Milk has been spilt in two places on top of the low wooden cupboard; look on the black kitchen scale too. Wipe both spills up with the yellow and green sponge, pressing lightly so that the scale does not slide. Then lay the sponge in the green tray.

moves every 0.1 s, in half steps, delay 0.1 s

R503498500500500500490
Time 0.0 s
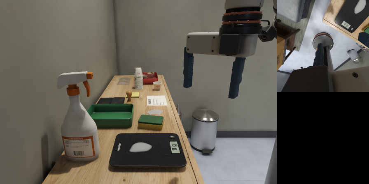C519 R550534336500600500432500573096e603500372

R497504508500506503500
R487516525501514504500
R474528546501526507500
R460536567501538513500
R453540583502544517500
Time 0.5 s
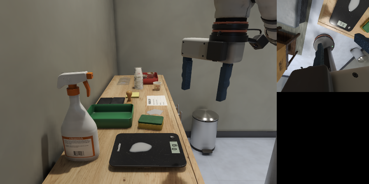C519 R545539343496600501444497583086e602503376

R453538592500546518500
R454532596500544521500
R455526601500544524500
R456518605500544527500
R458510606498544528500
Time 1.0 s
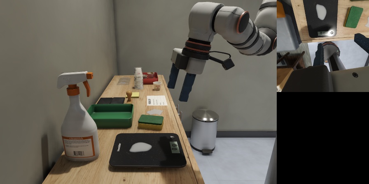C519 R531549370478597506486491599086e600512396

R461500604497540530500
R462490600496538532500
R469482583494530529500
R479480558494520524500
R489486533496512514500
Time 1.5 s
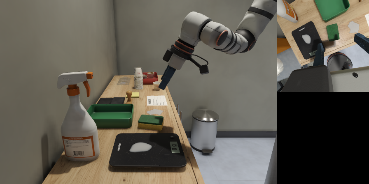C519 R520547396455588512522498598086e600512424

hold
R500498500501502502500
hold
hold
R502504499
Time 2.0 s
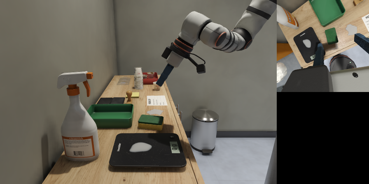C519 R519546399452587513526500597086e600511429

R502514499e498514501
R503528497e498530504
R502540499e500540503
R502550499e503542500
R502548499e503542500
